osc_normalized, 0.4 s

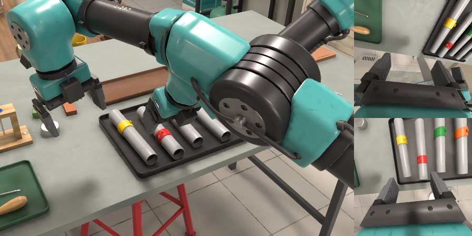R 699 128 130, 49 -18 -85, -36 -93 -1, 74. L 807 276 173, -8 -17 -98, -25 -95 19, 94. Camera 275 678 616, 48 -66 -57, -80 -60 2

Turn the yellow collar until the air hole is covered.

[-0.103, -0.048, 0.131, 0.000, 0.000, 0.000, -1.00, 0.000, 0.000, 0.000, 0.000, 0.000, 0.000, -1.00]
